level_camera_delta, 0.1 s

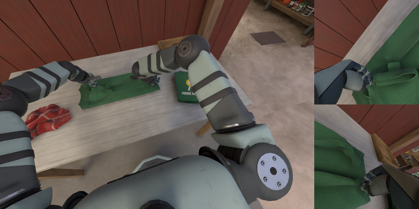R -22 587 486, 0 100 -1, 39 1 92, 0, tips 12 35 103, 18 47 105, 3 48 105, -11 43 103. L -374 570 459, 3 100 -8, 31 -9 -95, 0, tips 13 -37 102, 18 -48 105, 3 -46 104, -10 -43 102. Base. Head -18 60. Camera 1415, 0 87 50, 100 0 0

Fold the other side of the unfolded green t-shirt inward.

R500502501500502500500t502513495i500491497m500495498r500500500 L499504502501500500500t501491496i499508497m500502499r500500500 B500500500 E499500
